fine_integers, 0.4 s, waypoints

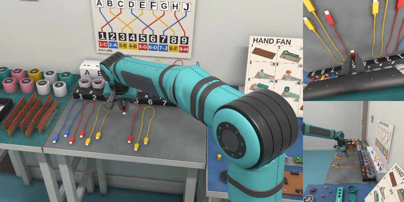R 774 5 875, 27 -20 -94, 61 79 0, 13. Base. Camera -111 387 1607, 70 -39 -59, -49 -87 0
77422,546,87466,9019,26636,-1538,1272,0,0,0

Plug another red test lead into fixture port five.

84154,-4912,89020,7231,21638,-3501,0,-8,0,-1
